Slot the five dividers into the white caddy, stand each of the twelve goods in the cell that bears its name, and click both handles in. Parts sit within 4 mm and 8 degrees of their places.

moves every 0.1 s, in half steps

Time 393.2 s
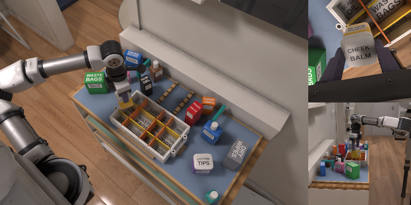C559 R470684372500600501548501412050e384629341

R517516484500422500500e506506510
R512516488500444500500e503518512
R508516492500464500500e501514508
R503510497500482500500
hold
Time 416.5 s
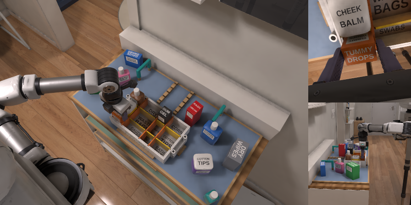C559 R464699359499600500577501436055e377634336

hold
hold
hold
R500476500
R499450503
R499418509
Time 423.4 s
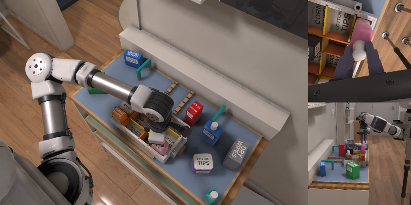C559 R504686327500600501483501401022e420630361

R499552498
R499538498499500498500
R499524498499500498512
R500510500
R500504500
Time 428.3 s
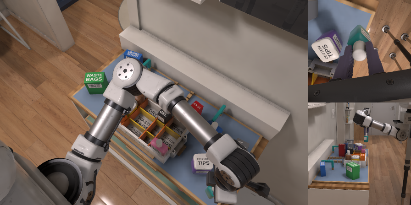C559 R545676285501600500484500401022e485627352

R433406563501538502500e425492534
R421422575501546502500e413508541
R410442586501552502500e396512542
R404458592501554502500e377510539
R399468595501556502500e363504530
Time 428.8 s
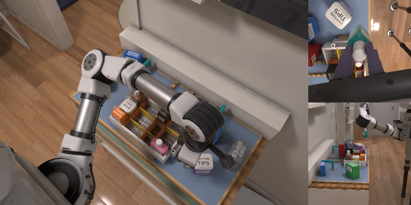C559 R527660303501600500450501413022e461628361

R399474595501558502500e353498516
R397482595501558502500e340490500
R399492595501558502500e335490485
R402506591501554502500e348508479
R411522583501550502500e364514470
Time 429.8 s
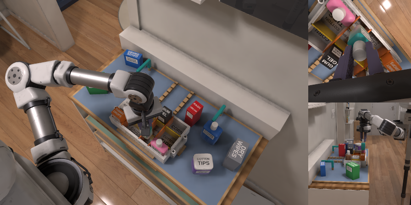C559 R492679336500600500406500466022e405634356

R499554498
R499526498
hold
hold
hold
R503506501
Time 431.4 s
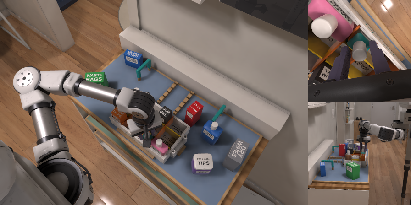C559 R492699336500600501406501466034e404643359

hold
hold
R500478500500500500540
R502454499500500500540
R504422498500500500533
R509406496500502500500
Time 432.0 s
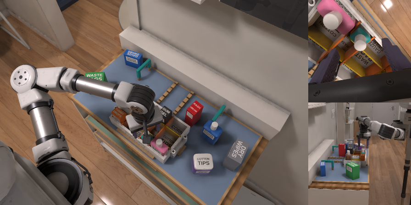C559 R492688336501600501406501466074e404640358

R528412488500506500500
R549438477500510500500
R580476462499514503500
R600504449499518503500
R613522444500522500500
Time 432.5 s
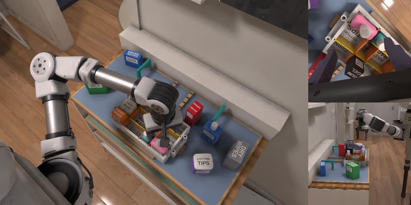C559 R509679327500600501403500477081e423630362

R615528443499524498500
R613538444499522498500
R609546445500522500500
R596550451500520500500
R582548459499516498500
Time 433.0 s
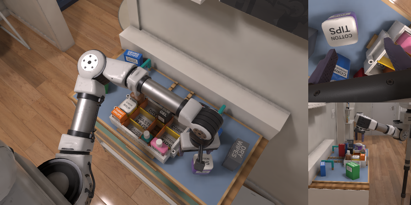C559 R536688314499600500400499495081e457631363

R559538471499510498500
R540526481501508497500
R520514491
hold
hold
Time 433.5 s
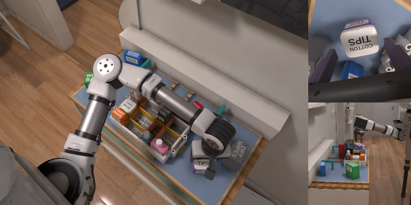C559 R543693310500600501400500500081e468633361

hold
R500514500
R497528499
R497538499
R498538501
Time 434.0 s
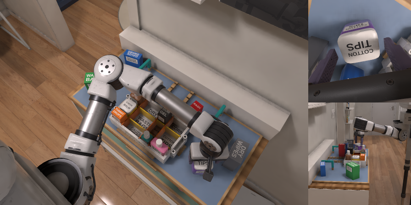C559 R543698310501600501400501500081e468635362

R500528500
R500516500498500501479
R502506499
R500504500
hold
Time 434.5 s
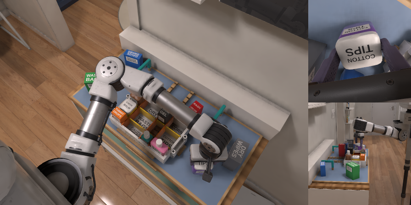C559 R543702310500600500400500500070e468638362

hold
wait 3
R500476500
R501446502
R499406503
R492384508500504500500
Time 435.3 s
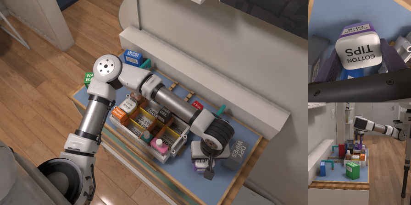C559 R543692311500600500400500500065e467633361

R473378524500518500500
R450390545500534500500
R427404563500548500500
R414416573501556502500
R407438578501560502500e397512513
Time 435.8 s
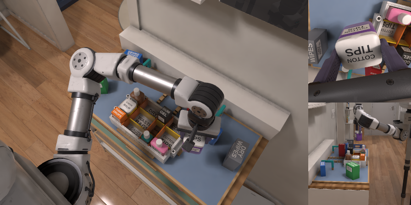C559 R529666322501600500404501530065e450628363

R407468578501560502500e391510505
R423520565501550502500e398510500
R443566546501536502500e417520498
R468600527501522502500e448536505
R484606513500512500500e469548509
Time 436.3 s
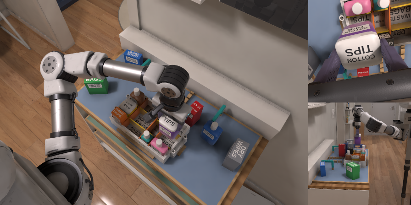C559 R513673336500600500422500563065e428633364

R493586505
R497558499
R499528498
hold
hold
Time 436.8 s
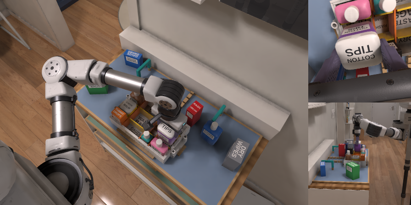C559 R512686336500600500423500564065e427639365

hold
R501506502
R499514503498500501500
R499532503
R500546500
R502556499
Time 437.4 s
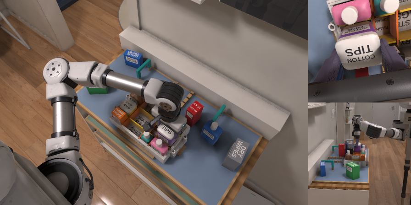C559 R512692337500600499423500564065e426642366

R501552497
R499540498
R500526500500500500512
hold
hold
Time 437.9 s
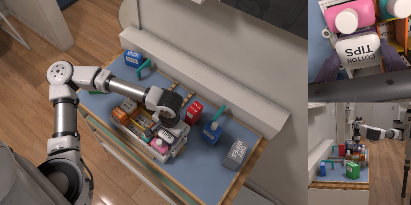C559 R512700337500600500423500564065e427647367

hold
hold
hold
R498482501
R500458500
R503426501
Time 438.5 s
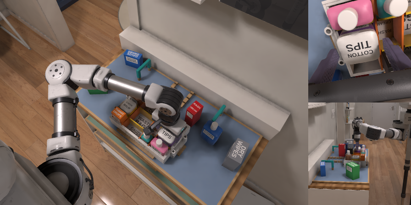C559 R512695337500600500423500564077e426645366

R509406501
R526408504
R548428506500502500461
R579460508500504500500
R604484510500506500500
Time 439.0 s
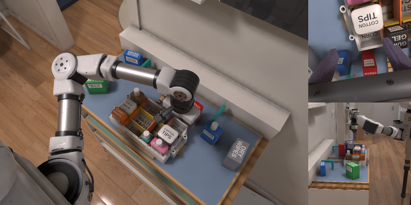C559 R521678338500600499424500565077e436635365

R620502512502506499500
R622510512502506499500
R610516510501506497500
R595518510501504497500
R568518508
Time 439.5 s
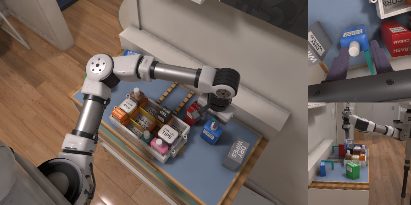C559 R551680340500600500427500569038e462636364

R545514505502502499500
R523508503
hold
hold
hold
R498516501
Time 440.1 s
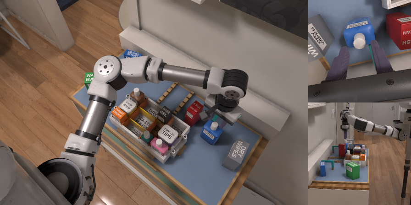C559 R555681341500600500428500569038e467637362

R498530501
R500540500
R502538499
R499530498
R500518500500500500479
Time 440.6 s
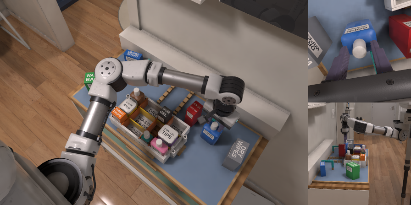C559 R555690341500600500428500569038e467640363

R500508500
hold
R500502500
hold
hold
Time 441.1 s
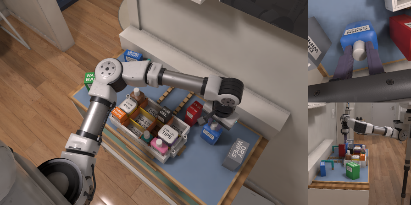C559 R555691341500600500428500569022e467641363

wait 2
R500480500
R500456500
R498418501
R494394502
R483378505
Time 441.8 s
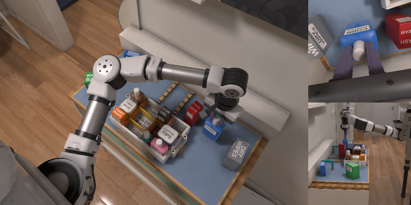C559 R554677341500600500428500569022e467634362

R468380507500498500500
R454392510500496500500
R444412511500496500500
R425450517500496500500
R406490520500494500500
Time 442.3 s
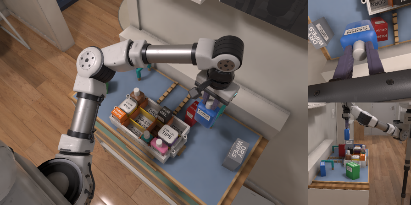C559 R542653343501600500426500568022e457624360

R402538520500494500500
R413568515500494500500
R435586510
R456584508
R474566505
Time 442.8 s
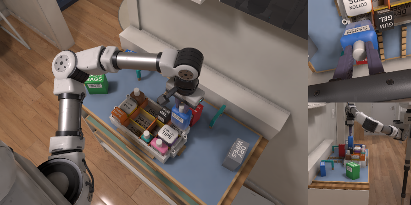C559 R523669347501600501424500565022e436634365

R486544502498498501500e477516503
R494520500e489504500
hold
hold
hold
R500504500503500501500
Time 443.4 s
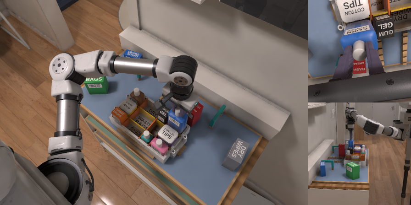C559 R521675348500600500423500564022e434636365

R503514501
R503532501
R500546500
R499552498
R499550498
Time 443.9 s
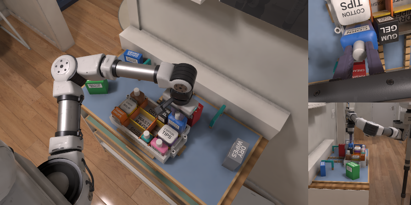C559 R521684348500600501423499564022e434640366

R500538500
R500526500500500500512
R500512500
hold
hold
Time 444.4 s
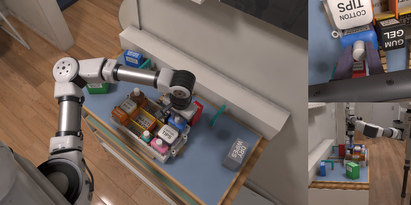C559 R521689348500600501423499564022e433642367

hold
hold
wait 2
R500480500500500500526
R502456499
R506430498
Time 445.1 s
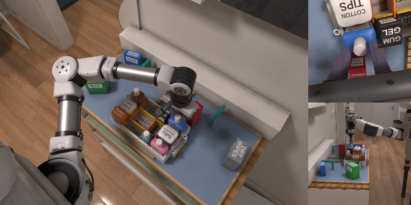C559 R522684348500600501423499564034e434641366

R514420492
R537436480500498500500
R561464465500496500500
R588496452500494500500
R604516443500492500500
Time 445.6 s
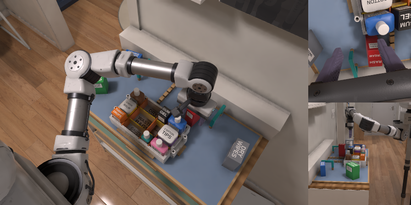C559 R535674340500600501421500561060e447633365

R611530438500492500500
R608534437499494498500
R608538437499494498500
R607538440499494498500
R598536444499494498500
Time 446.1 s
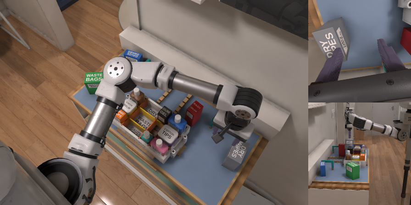C559 R562682324500600500418500557060e476634359

R584530452499494498500
R560522466
R541514478
R520508491501498497500
hold
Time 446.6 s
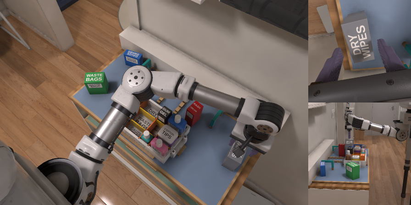C559 R574686317501600500416501555060e490637352

R500500500
hold
hold
R500516500
R500530500
R500540500499500503500
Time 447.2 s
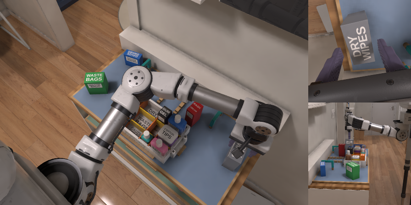C559 R574689317501600500416501554060e490638353

R500538500
R500528500500500500500
R500516500500500500480
R500506500500500500500
R500504500
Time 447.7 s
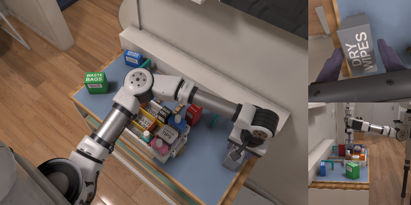C559 R574695318500600500416500554060e490641353

hold
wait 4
R500500500500500500496
hold
hold
R500478500
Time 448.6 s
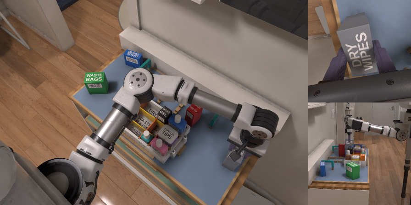C559 R574695318500600500416500554044e490641353

R500452500
R498414501
R493390505500496500500
R473384518500484500500
R449396534500472500500
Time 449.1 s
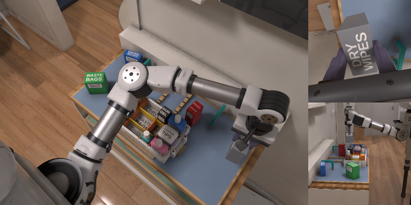C559 R570672320501600500413501548044e488631351

R426412551500460500500
R412420559500454500500
R405424562500450500500
R405424562501450502500
R405424562499448503500
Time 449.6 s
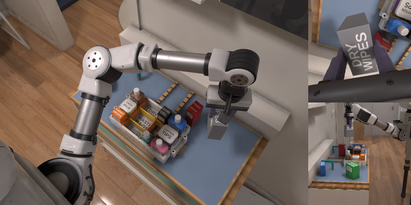C559 R548652334501600501401501510044e466620356

R403428563499448503500e400456499
R396444568500444500500
R391462572500442500500
R388480573500440500500
R388492573498440501500
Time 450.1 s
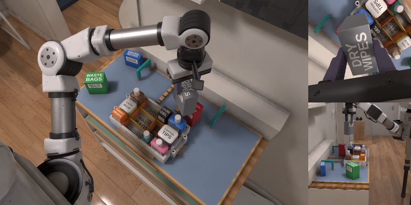C559 R525642350501600500406501467044e438613356

R386504574499440503500
R389518573499440503500
R403544563500448500500e402514478
R420570551500456500500
R448600531500472500500
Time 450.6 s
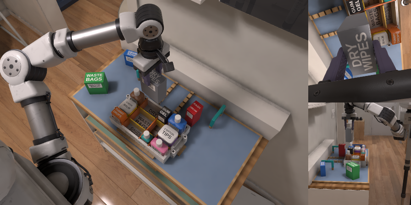C559 R498652367501600500433500425044e413616352

R474616515500486500500
R493620503
R498606501
R500578500
R500550500
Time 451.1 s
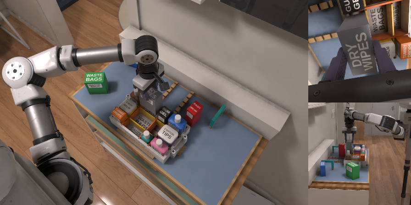C559 R496678369501600500436500423044e407627355

R499524498
hold
hold
hold
R503506501
R503514501
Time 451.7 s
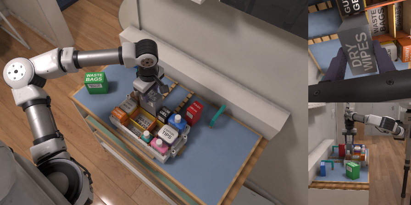C559 R496680369501600500436501423044e406629356

R503530501
R500544500
R499554498
R500552500
R500538500
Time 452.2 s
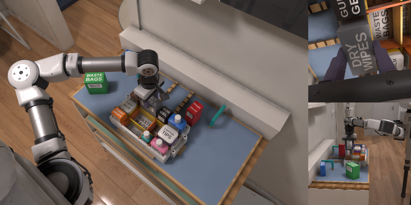C559 R497692369501600500436501423044e406633357

R500524500500500500512
hold
R500504500
R500500500
hold
hold
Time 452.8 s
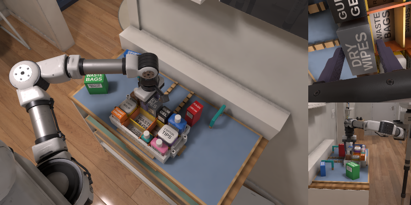C559 R496694369500600500436500423056e406635358

R500478500500500500493
R499452503
R499420507
R495404515500498500500
R488414540501496502500
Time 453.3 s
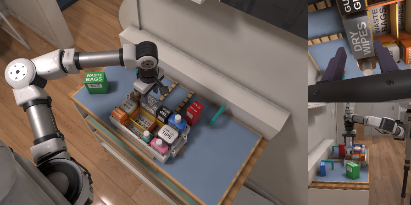C559 R496680370501600500436501423049e406629356

R479442568501492502500
R469480597500490500500
R463506618500488500500
R459524626500486500500
R461532625500486500500
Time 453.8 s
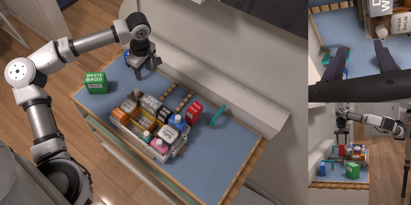C559 R489674394501600500443500418049e407630356

R462544622503486501500
R462552620503486501500
R463554618503486501500
R463554618502488499500
R465550608503488501500
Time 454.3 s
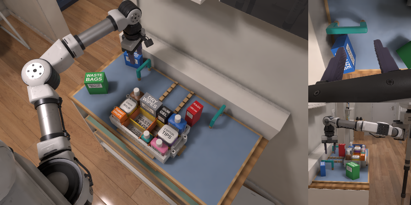C559 R480686423501600500453500412049e414638362

R470546595503490501500
R479534569503492501500
R487522547
R495512524
hold
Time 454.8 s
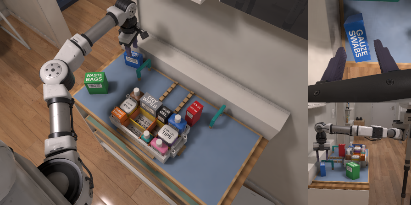C559 R475693439501600500458501409049e422644365

hold
hold
hold
R498514501500498500500
R498528501
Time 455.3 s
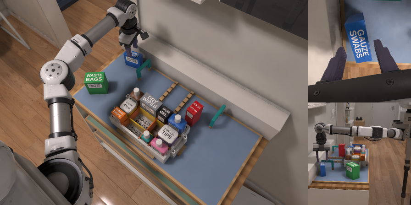C559 R475695440501600501459501409049e422644365

R498540501
R500538500
R500530500
R500516500500500500480
R500506500
